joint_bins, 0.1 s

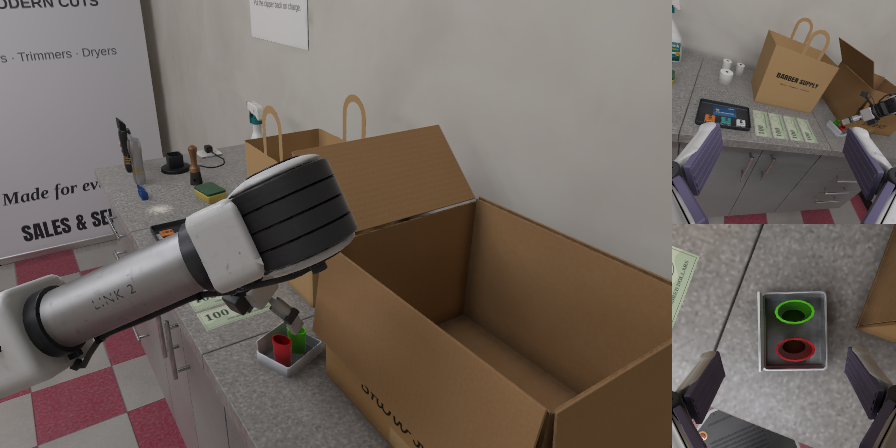R joints 166 61 137 -115 -54 89, 444 -434 97, 44 -17 -88, -37 -93 -1, 96. L joints 167 49 111 52 -46 81, 544 279 367, 48 -87 -11, -80 -48 36, 96. Torso joints 637. Camera -280 -725 648, 88 22 -43, 24 -97 0

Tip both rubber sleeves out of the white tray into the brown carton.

126 133 127 124 126 127 255 128 128 128 128 128 128 255 128
